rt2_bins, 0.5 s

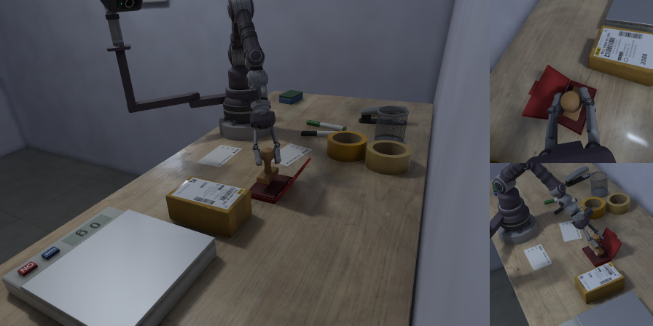R 380 -57 87, 63 -11 -77, -17 -99 0, 29. Camera 999 -276 413, -86 23 -46, 29 96 -6

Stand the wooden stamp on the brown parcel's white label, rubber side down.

0 156 55 161 128 128 128 196
